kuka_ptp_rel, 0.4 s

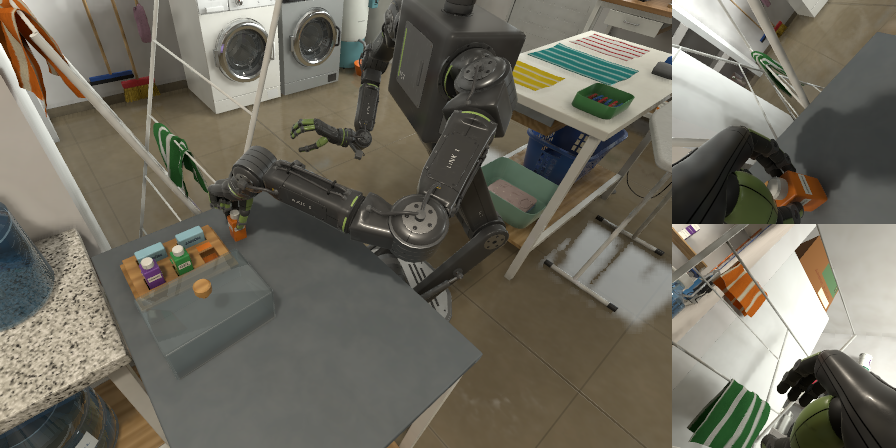R joints -5 55 -70 103 -98 -82 134, 336 -259 818, 91 -1 -42, 42 -1 91, 45, tips 15 17 125, 21 77 125, 4 77 125, -12 77 122, -28 79 110. L joints 56 47 -60 92 78 -58 -34, 536 182 905, 16 7 -98, -39 92 1, 25, tips 15 -26 124, 24 -65 125, 7 -66 125, -9 -40 60, -21 -40 54. Torso joints 447. Base. Camera 471 817 1495, -19 -69 -70, -98 20 6

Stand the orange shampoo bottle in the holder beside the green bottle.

R: GRIP(44.8)
L: PTP_REL {A1 0.89, A2 0.27, A3 0.40, A4 0.69, A5 0.37, A6 -1.14, A7 0.64}
L: GRIP(9.6)
L: SET_ring({ring_x -0.9, ring_y -0.8, ring_z -1.6})
L: SET_little({little_x -0.5, little_y -1.6, little_z -2.8})
